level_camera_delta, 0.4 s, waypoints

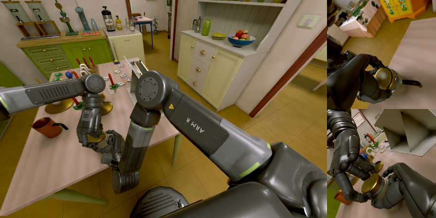R -272 452 239, -93 24 29, 30 0 95, 44, tips 15 6 125, 15 85 125, 6 45 63, -10 43 56, -22 42 50. L -288 422 240, 0 100 -2, 12 2 99, 61, tips 15 -7 124, 24 -84 125, 5 -83 125, -10 -43 56, -22 -41 51. Base. Camera 542, 1 72 69, 100 -1 0

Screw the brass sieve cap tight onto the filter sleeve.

R500500500500500500485t502522499i502480498m500499500r500499500l500500500 L500499501500449501512t501506500i500493500m500493500r500501503l500501502 B500500500
